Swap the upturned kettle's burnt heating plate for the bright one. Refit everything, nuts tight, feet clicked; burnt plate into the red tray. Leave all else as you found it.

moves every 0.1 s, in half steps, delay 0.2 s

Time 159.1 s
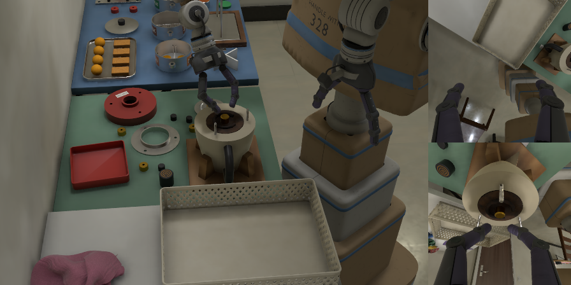C540 R505727551532582454582500557026t500478646i500521646e472655636 L563681479500600500438500578126t500575646i500426647e618603469

R502524500
R502522502
R502512502
R502502500i500501500
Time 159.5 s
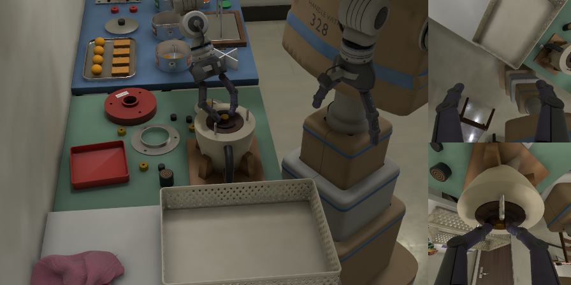C540 R505733551532582454582500557025t500479646i500520646e472658635 L563681479500600500438500578126t500575646i500426647e618603469

hold
hold
R502500500t500504500i500496500
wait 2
Rt500498500i500496500
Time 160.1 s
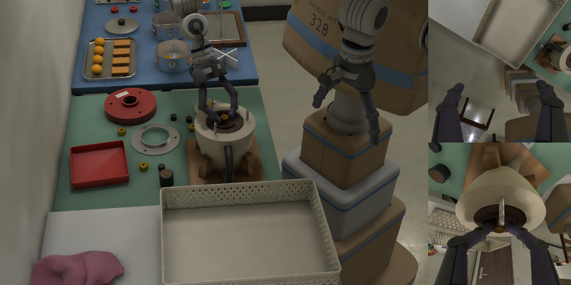C540 R505734551532582453582500557024t500479646i500521646e472660635 L563681479500600500438500578126t500575646i500426647e618603469

Rt500502499i500495498
R502496500t500508498i500489496
R502478500t500514495i500483493
R502456500t500511496i500486494
R502442500t500506498i500491497
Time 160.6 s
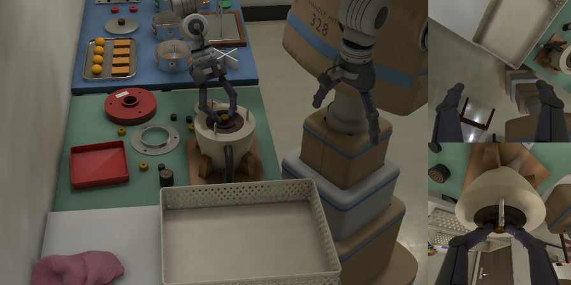C540 R505735551532583454582500557018t500482646i500516646e472660635 L563681479500600500438500578126t500575646i500426647e618603469

R502438500t500505498i500492497
R498440500t500506498i500490497
R486446499500504500500t500508497i500488496e504468506
R456460498500520500500t500510496i500486494e505474516
